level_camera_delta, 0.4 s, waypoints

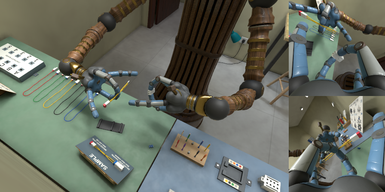R -72 557 468, 86 0 -51, 0 100 0, 0, tips 0 -8 163, 134 0 167, 0 9 163, -134 0 167. L 53 575 500, -81 30 50, -9 -91 40, 13, tips 0 16 161, 120 0 176, 0 -17 161, -128 0 172. Base. Camera 1577, 4 77 63, 100 -6 0

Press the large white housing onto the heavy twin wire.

R519500472500500500500t500507495i497500502m500490492r502500502 L502486495538488511487t500488490i500500500m500520485r498500499 B500500500
